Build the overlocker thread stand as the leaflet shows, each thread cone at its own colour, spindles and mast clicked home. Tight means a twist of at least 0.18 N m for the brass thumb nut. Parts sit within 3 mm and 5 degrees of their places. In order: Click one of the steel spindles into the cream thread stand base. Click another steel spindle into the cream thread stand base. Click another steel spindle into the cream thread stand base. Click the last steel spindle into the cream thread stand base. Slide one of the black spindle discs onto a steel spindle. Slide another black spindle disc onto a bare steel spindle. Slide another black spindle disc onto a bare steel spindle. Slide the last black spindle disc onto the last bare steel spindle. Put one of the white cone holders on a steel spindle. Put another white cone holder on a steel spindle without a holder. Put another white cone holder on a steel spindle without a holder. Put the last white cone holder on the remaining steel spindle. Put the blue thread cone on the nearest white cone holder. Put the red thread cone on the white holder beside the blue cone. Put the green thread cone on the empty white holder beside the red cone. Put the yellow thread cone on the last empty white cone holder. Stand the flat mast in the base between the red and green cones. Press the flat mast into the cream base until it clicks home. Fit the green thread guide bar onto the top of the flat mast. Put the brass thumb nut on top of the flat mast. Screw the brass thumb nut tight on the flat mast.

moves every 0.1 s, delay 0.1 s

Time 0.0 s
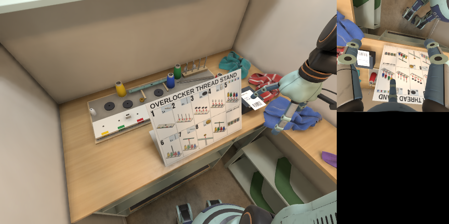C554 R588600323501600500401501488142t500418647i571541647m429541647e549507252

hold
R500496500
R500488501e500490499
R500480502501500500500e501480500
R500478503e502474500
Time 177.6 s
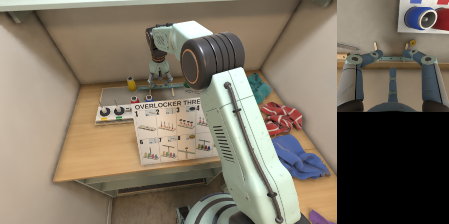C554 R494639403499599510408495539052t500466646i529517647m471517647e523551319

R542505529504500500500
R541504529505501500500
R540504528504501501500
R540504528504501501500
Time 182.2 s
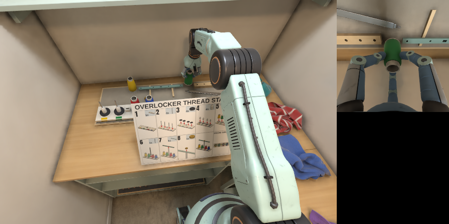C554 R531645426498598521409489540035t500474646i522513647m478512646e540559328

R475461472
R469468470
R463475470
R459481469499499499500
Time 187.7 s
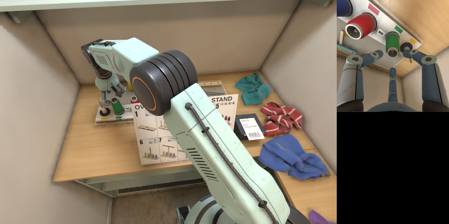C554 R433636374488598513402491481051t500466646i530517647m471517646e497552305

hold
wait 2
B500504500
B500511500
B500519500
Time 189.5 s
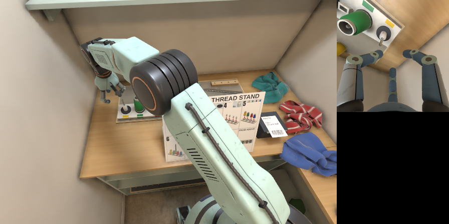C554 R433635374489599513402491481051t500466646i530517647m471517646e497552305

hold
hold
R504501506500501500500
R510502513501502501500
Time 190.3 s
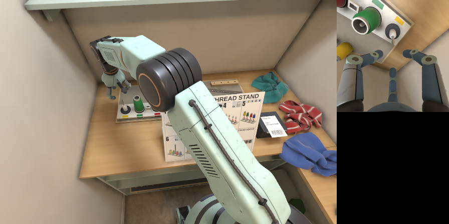C554 R439637382488598515402490485051t500466646i530517647m471517646e500554308

R529506537504507502500
R529507537504508502500
R528506536504508503500
R528506536505508503500
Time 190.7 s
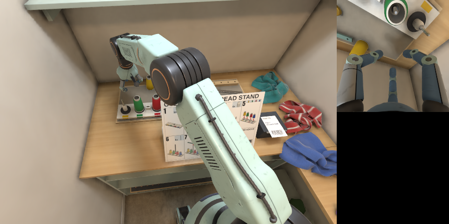C554 R451639398487597522401488494051t500466646i530517647m471517646e506557315

R528505536505507502500
R528506536504507502500
R524506531503506502500
R520504525503504501500
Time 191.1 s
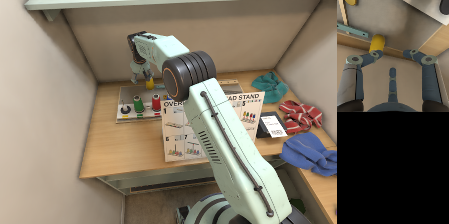C554 R465642416486594530402483505051t500466646i530517647m471517646e512565323

R516503520502503501500
R511503515502502501500
R506501509501501500500
R503500504
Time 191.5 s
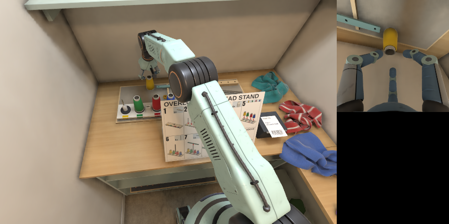C554 R472643424486593533402482509051t500466646i530517647m471517646e515570326

hold
hold
hold
R501505500
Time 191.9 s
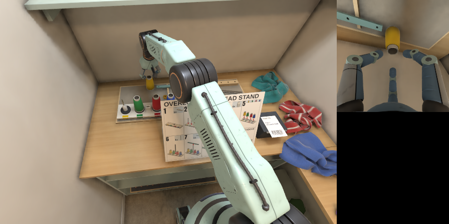C554 R472643425486593533402482509051t500466646i530517647m471517646e515571326

R502511500
R502518501501501500500
R502522500
R501522500
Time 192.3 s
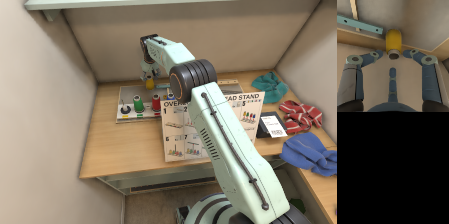C554 R473650425486593534402482510051t500466646i530517647m471517646e515572326

R500517500
R500511500
R500506500
hold
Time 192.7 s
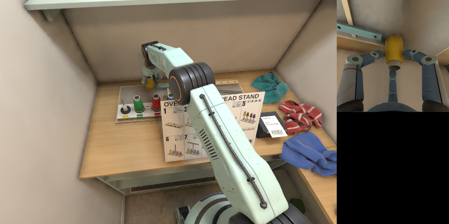C554 R473656425486593534402482510051t500466646i530517647m471517646e515575327

hold
hold
Rt500505500i495497500m504498500
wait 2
Rt500505500i495497500m504498500
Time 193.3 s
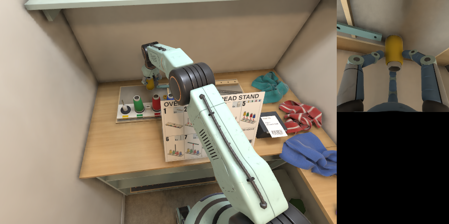C554 R473656425486593534402482510044t500471646i526515647m474515646e515575327

Ri500500499m504498500
Rt500504500i501500499
Rt500502499i496497498
Rt500505498i489494497m506496497
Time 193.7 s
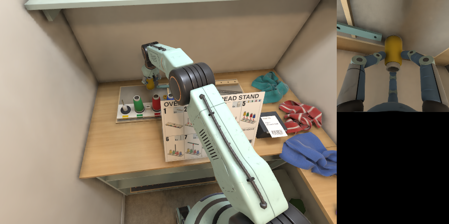C554 R473656425486593534402482510039t500474647i526515646m477514647e515575327

Rt500507497i488493496m509494496
Ri490495497
hold
hold
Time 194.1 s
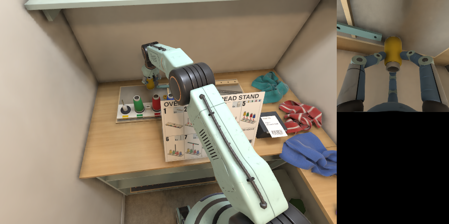C554 R473656425486593534402482510036t500474646i523513646m477513646e515575327

R500495499m508495497
R499488498
R495480491
R490476483
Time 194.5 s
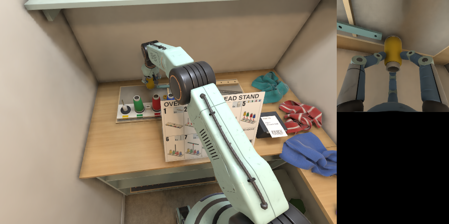C554 R473652424486593534402482510036t500474646i523514646m477513646e514570326

R483477470499502500500i491494496m509495496
R478480460498504499500
R475477459497505499500
R473472460497505499500t500508497i490494496m509494497
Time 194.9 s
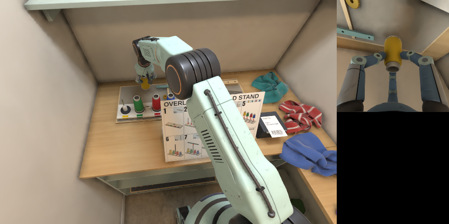C554 R465643410488594533402483514036t500474646i523513646m477513645e511555316

R474467466497505499500t500509496i489493495m510494496
R474463469497505499500t500510496i487492494m511493495
R474469467497505499500
R473478463497504499500t500509497i489493496m510493496
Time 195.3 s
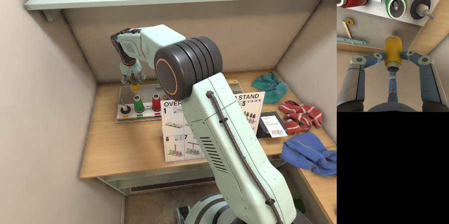C554 R453628395491595530404484522036t500474646i523513646m478512645e506546307

R477490464t500510497i488492495m511493496
R482499468
R486502475t500507498i492495497m507495498
R490503482
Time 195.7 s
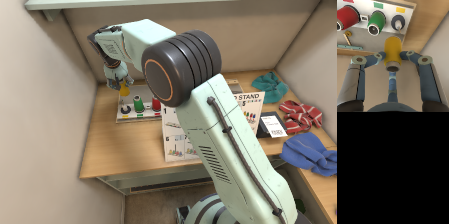C554 R444625380493595529404485525036t500474646i523513646m477512646e503541300

R495502490
R498502495
hold
R500500500
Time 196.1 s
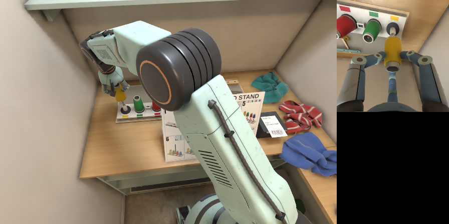C554 R441626376493596529404485525036t500474646i523513646m477512646e503540299

hold
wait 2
R500502500501500499500
R499504499502500498500
R499509499
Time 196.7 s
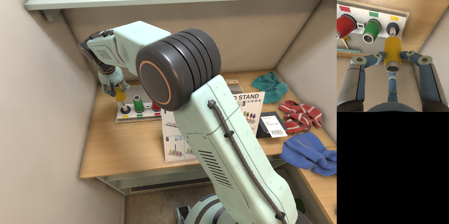C554 R441626376494595529404486524036t500474646i523513646m477512646e502540298

R500513499
R501515500
R501515500
R500520500
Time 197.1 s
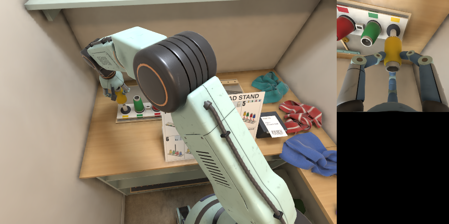C554 R441632376494595530404487524036t500474646i523513646m477512646e501542299

R500525500
R500527500
R500526500t499508497i493494497
R500522500
